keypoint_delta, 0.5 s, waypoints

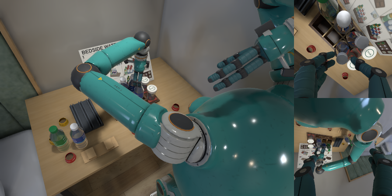R 208 251 325, -62 78 9, -46 -28 -84, 126, tips 0 -75 146, 12 74 147, -12 74 147. L 10 591 641, 0 100 0, 21 0 98, 38, tips 0 28 145, 12 -28 146, -12 -27 146. Base. Camera 775, 6 75 66, 100 -9 0

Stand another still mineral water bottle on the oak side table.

R500500500t500500500i500500500m500500500 L500508500498500495502500505t500496500i500504501m500505501 B500500500
